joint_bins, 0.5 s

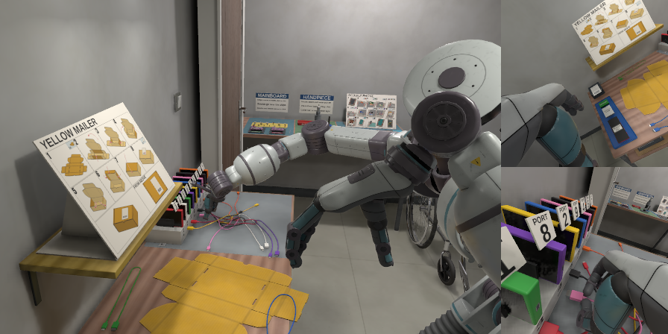R joints 112 50 -106 76 -128 78 -42, 867 -518 19, 29 2 -96, -6 -100 -3, 0, tips 24 43 133, 27 71 136, 9 56 77. L joints 25 82 51 130 92 -101 35, 458 449 479, 0 0 -100, -100 0 0, 119, tips 21 14 152, 30 -130 154, 6 -130 154. Torso joints 422. Base. Camera 566 998 825, 7 -94 -35, -100 -8 2

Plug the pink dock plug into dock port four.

127 127 132 122 136 123 123 0 128 128 128 128 128 128 128 128 128 128 128 128 128 128 128 128 255 128 128 128 128 128 128 128 128 128 128 128 128 128
